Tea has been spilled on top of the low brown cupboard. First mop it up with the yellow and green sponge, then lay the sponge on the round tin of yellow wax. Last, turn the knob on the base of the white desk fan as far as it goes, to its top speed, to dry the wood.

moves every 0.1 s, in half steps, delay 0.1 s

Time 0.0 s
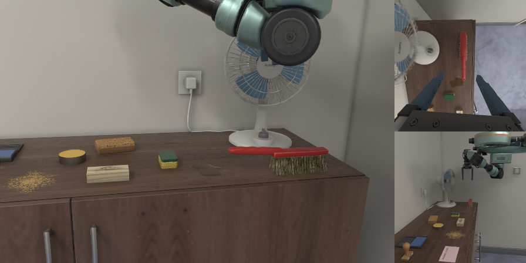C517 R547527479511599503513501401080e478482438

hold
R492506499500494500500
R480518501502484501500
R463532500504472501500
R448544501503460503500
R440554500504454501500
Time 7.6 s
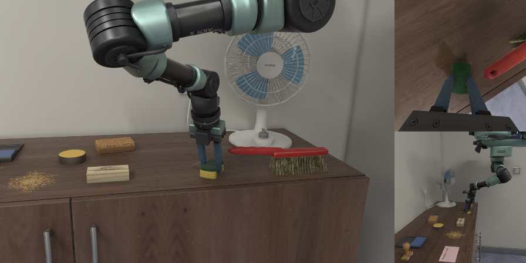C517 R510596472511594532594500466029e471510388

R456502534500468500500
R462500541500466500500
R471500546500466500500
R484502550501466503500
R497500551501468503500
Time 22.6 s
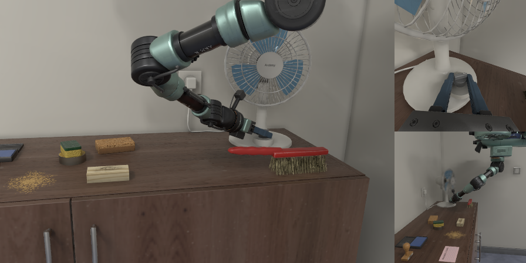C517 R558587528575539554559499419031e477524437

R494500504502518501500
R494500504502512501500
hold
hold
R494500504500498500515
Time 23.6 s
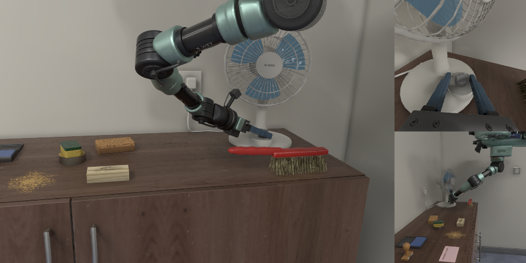C517 R557587529580539545549500413046e479522443

R496500499
R486494492
R474488483
R461480469e475470471
R451476457e471464460
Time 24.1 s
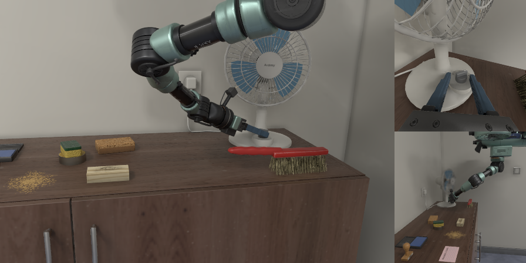C517 R553585526580539545549500413046e477520440

R450476452e471468448
R457480452
R470486462500502500500
R482490475
R492496488
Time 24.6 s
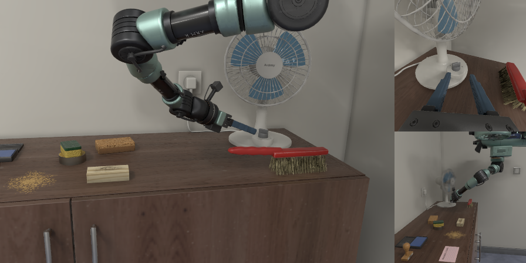C517 R542580514580539545549500413046e470512428

hold
R500500500
hold
hold
hold
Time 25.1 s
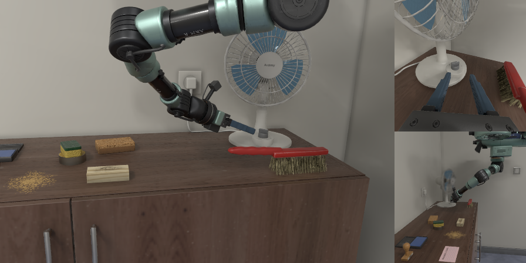C517 R541580513580539545549500413046e470511426

hold
hold
hold
hold
hold
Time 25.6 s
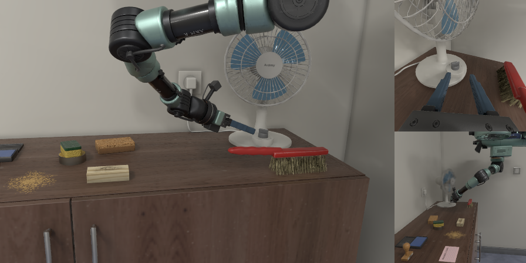C517 R541580514580539545549500413046e470511427

hold
hold
hold
hold
hold
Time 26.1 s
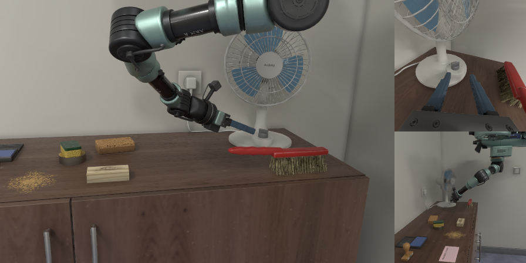C517 R541580514580539545549500413046e470511427

hold
hold
hold
hold
hold
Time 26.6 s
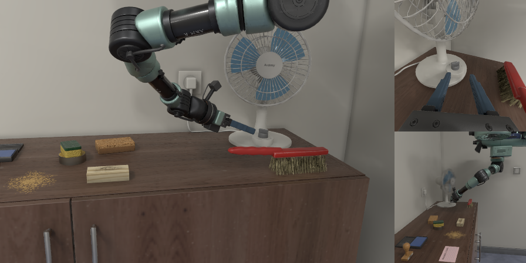C517 R541580514580539545549500413046e470511427

hold
hold
hold
hold
hold
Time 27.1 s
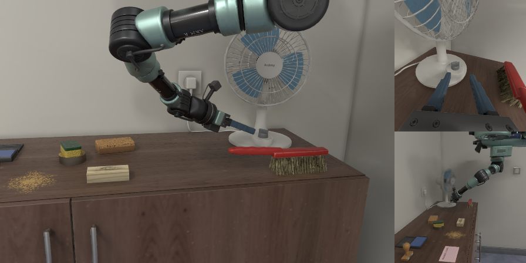C517 R541580514580539545549500413046e470511427

hold
hold
hold
hold
hold
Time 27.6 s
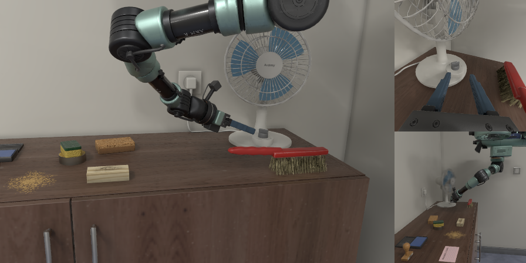C517 R541580514580539545549500413046e470511427

hold
hold
hold
hold
hold
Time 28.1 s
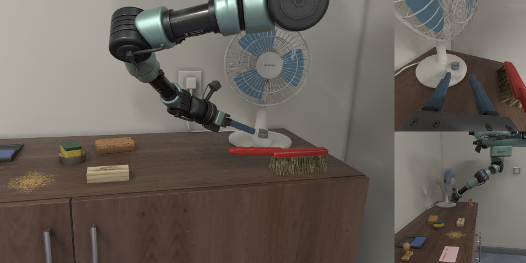C517 R541580514580539545549500413046e470511427

hold
hold
hold
hold
hold
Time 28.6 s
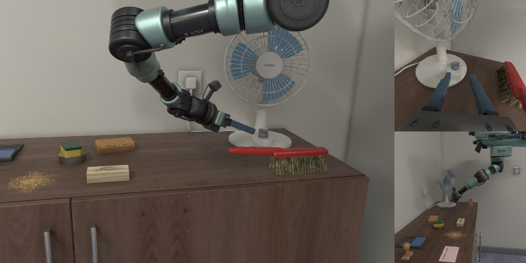C517 R541580514580539545549500413046e470511427

done
